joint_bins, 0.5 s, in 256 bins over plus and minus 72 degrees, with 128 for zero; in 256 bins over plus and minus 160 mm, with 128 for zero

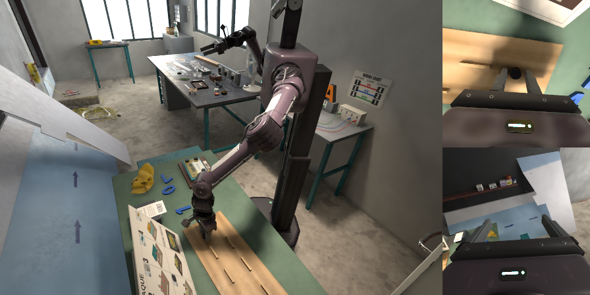R joints -12 59 61 144 -73 -9 -73, 451 -311 588, 93 23 -29, 23 -97 -2, 110. L joints 64 64 -113 68 -42 5 -45, 397 505 24, 0 1 -100, 59 -81 -1, 39. Torso joints 888. Base. Camera 334 1091 878, 0 -82 -57, -100 -2 2

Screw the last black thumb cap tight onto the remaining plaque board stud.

128 128 128 128 128 128 128 255 128 128 128 128 128 128 128 32 128 128 128 128
